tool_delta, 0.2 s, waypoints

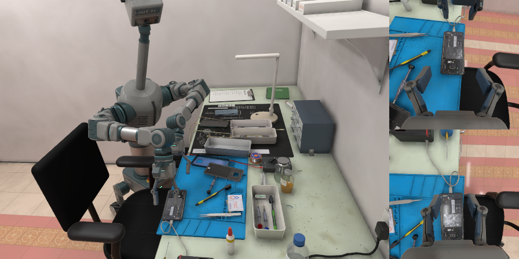R -156 657 739, -3 91 -42, -100 0 8, 56. L -136 663 899, -6 66 -74, -100 0 7, 91. Base. Camera 746, -4 46 88, 100 9 0

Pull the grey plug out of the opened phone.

R495490538500500499473 L489496537500500500500 B500500500
